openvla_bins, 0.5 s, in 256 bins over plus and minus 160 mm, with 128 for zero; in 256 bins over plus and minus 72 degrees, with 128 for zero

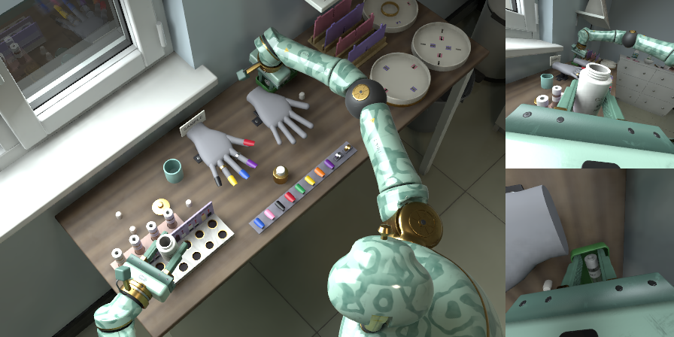R 42 -241 1734, -3 30 95, -70 -69 19, 29. L -175 164 1372, 52 -74 44, 86 43 -28, 41. Base. Camera 2164, -4 -48 -88

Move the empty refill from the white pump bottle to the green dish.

130 122 105 128 128 128 68 128 128 128 128 128 128 72 128 128 128
